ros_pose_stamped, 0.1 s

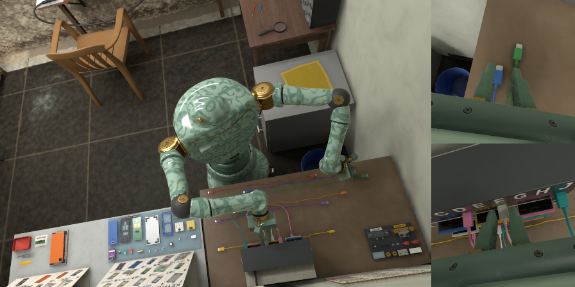R 604 -86 207, 59 -23 -77, -37 -93 0, 19. L 529 450 48, 24 60 -77, 93 -37 1, 25. Base. Camera 727 -106 1577, -41 3 -91, 48 86 -18
right_pose: {position: {x: 0.6038, y: -0.0861, z: 0.2070}, orientation: {x: 0.924, y: -0.175, z: 0.334, w: 0.064}}
right_gripper: {position: 0.0188}
left_pose: {position: {x: 0.5295, y: 0.4496, z: 0.0475}, orientation: {x: -0.776, y: -0.529, z: -0.285, w: 0.189}}
left_gripper: {position: 0.0248}
base: {forward: 0.0000, left: 0.0000, turn_left: 0.000}

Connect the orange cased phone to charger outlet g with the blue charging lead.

right_pose: {position: {x: 0.5793, y: -0.0790, z: 0.2236}, orientation: {x: 0.917, y: -0.207, z: 0.331, w: 0.075}}
left_pose: {position: {x: 0.5289, y: 0.4497, z: 0.0478}, orientation: {x: -0.776, y: -0.530, z: -0.285, w: 0.189}}
base: {forward: 0.0001, left: 0.0000, turn_left: 0.000}
